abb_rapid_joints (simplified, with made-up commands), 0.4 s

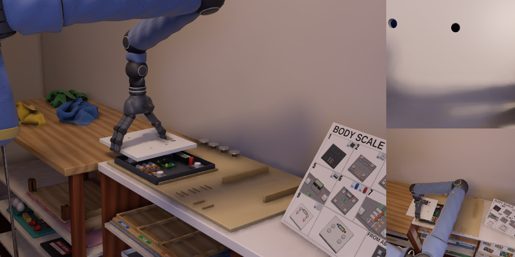R joints 97 11 -114 105 -67 -2 2, 667 88 72, 4 1 -100, -100 -1 -4, 152, tips 0 -101 171, 15 100 172, -15 100 172. Torso joints 804. Base. Camera -241 -1405 588, 59 77 -26, 80 -61 2
MoveAbsJ [96.7,10.9,-113.5,104.7,-66.5,-2.0,2.2], v10, fine, tool0;
g_MoveTo 152.3;
Set_thumb [0.0,-101.2,171.2];
Set_index [15.2,99.9,172.1];
Set_middle [-15.2,99.8,172.1];
Set_torso [804.3];
Set_base [0.0,0.0,0.0];

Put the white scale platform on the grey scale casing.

MoveAbsJ [96.6,20.6,-114.3,112.4,-67.1,-5.9,-0.6], v300, fine, tool0;
Set_thumb [0.0,-66.2,182.5];
Set_index [15.2,71.4,181.8];
Set_middle [-15.2,70.6,181.8];
Set_torso [805.8];
Set_base [0.0,-0.1,0.0];
